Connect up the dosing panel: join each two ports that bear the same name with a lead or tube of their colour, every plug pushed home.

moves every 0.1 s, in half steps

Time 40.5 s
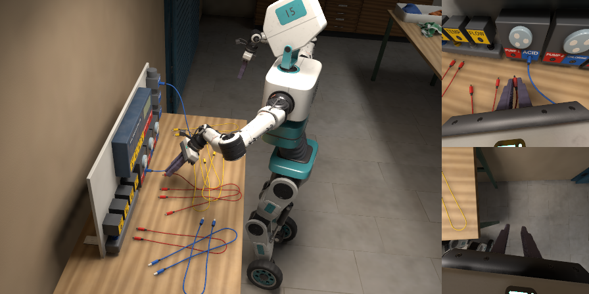C536 R553771799476597506526500597032e644712795 L464797604436576487480500598012e531716546

L485504621500544500500
L479510609500538500500
L464512583500528500500
L453508554500518500500
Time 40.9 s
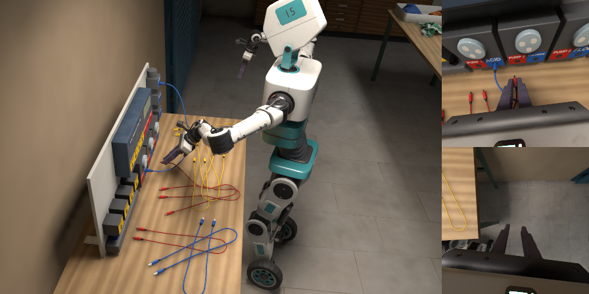C536 R553771799476597506526500597032e643712795 L458799625435576503505501600012e520717556

L453504528502510501500e479492525
L458500511502504501500e486490516
L474498502e492496510
L487500500e496500505
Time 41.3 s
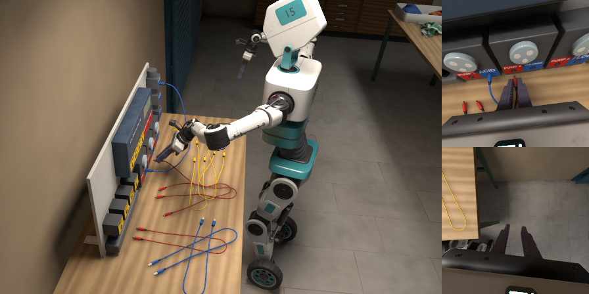C536 R553771799476597506526500597032e643712795 L450799628435576505508500600012e517716560

Le499502502
hold
hold
hold
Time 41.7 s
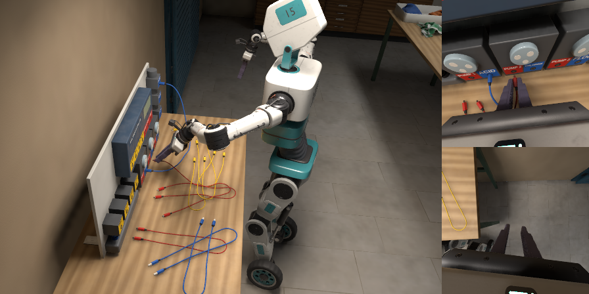C536 R553771799476597506526500597032e643712795 L450799627435576505508500600012e517716560

hold
hold
L492500499
L484500499
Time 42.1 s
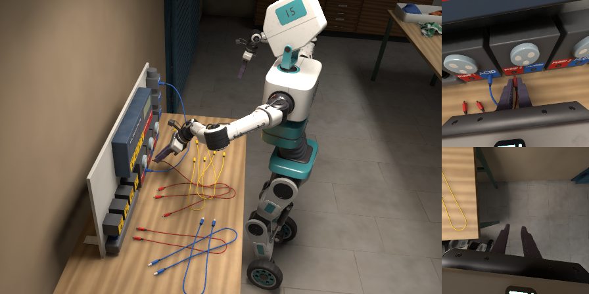C536 R553771799476597506526500597032e644712795 L449799627435576505508500600012e517716560

L483502501
L484500503
L484500503
L485500501
